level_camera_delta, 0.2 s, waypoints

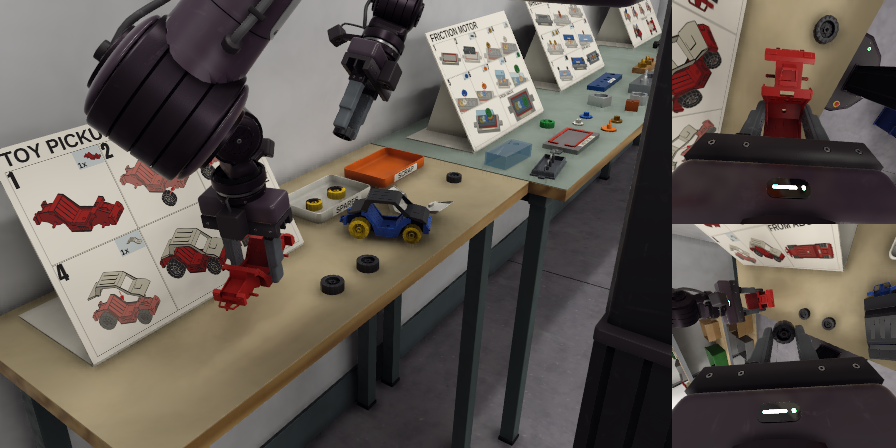R 12 305 951, -40 76 -51, 33 64 70, 32. L -116 448 765, 8 99 10, 93 -4 -37, 49. Base. Camera 536, -1 45 90, 100 2 0

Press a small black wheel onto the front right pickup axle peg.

R501499500499500501484 L530490550515450472483 B500500500
